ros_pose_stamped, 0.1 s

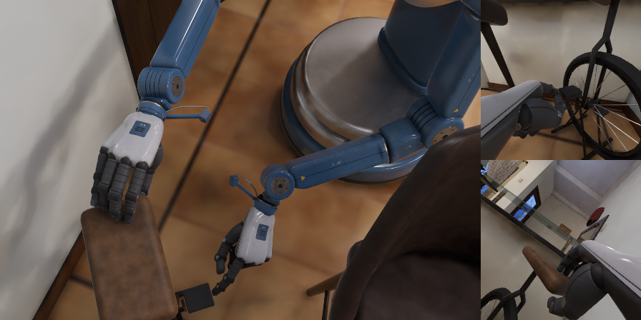R 915 310 698, 48 57 -67, 42 52 74, 65, tips 21 23 176, 30 109 178, 6 111 178, -18 106 173, -39 128 155. L 761 400 350, 62 -10 -78, -29 -95 -11, 0, tips 46 -111 134, 41 -156 172, 8 -57 91, -14 -53 84, -31 -53 77. Camera 890 751 1708, -20 -40 -89, -91 41 2
right_pose: {position: {x: 0.9148, y: 0.3100, z: 0.6980}, orientation: {x: 0.308, y: 0.860, z: 0.382, w: 0.140}}
right_gripper: {position: 0.0652}
right_thumb: {thumb_x: 0.0210, thumb_y: 0.0230, thumb_z: 0.1763}
right_index: {index_x: 0.0300, index_y: 0.1085, index_z: 0.1777}
right_middle: {middle_x: 0.0058, middle_y: 0.1106, middle_z: 0.1778}
right_ring: {ring_x: -0.0175, ring_y: 0.1056, ring_z: 0.1726}
right_little: {little_x: -0.0389, little_y: 0.1275, little_z: 0.1548}
left_pose: {position: {x: 0.7608, y: 0.4002, z: 0.3503}, orientation: {x: -0.930, y: 0.158, z: -0.333, w: 0.004}}
left_gripper: {position: 0.0000}
left_thumb: {thumb_x: 0.0463, thumb_y: -0.1111, thumb_z: 0.1340}
left_index: {index_x: 0.0409, index_y: -0.1561, index_z: 0.1720}
left_middle: {middle_x: 0.0077, middle_y: -0.0569, middle_z: 0.0906}
left_ring: {ring_x: -0.0142, ring_y: -0.0530, ring_z: 0.0840}
left_little: {little_x: -0.0311, little_y: -0.0530, little_z: 0.0774}

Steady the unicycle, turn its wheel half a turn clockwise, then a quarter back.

right_pose: {position: {x: 0.9156, y: 0.3104, z: 0.6978}, orientation: {x: 0.309, y: 0.862, z: 0.377, w: 0.136}}
right_gripper: {position: 0.0503}
right_thumb: {thumb_x: 0.0231, thumb_y: 0.0393, thumb_z: 0.1743}
right_index: {index_x: 0.0299, index_y: 0.1006, index_z: 0.1769}
right_middle: {middle_x: 0.0059, middle_y: 0.1045, middle_z: 0.1767}
right_ring: {ring_x: -0.0175, ring_y: 0.1059, ring_z: 0.1725}
right_little: {little_x: -0.0387, little_y: 0.1280, little_z: 0.1543}
left_pose: {position: {x: 0.7606, y: 0.4001, z: 0.3495}, orientation: {x: -0.930, y: 0.159, z: -0.332, w: 0.003}}
left_thumb: {thumb_x: 0.0463, thumb_y: -0.1110, thumb_z: 0.1340}
left_index: {index_x: 0.0408, index_y: -0.1556, index_z: 0.1730}
left_middle: {middle_x: 0.0077, middle_y: -0.0566, middle_z: 0.0904}
left_ring: {ring_x: -0.0143, ring_y: -0.0531, ring_z: 0.0837}
left_little: {little_x: -0.0309, little_y: -0.0531, little_z: 0.0774}
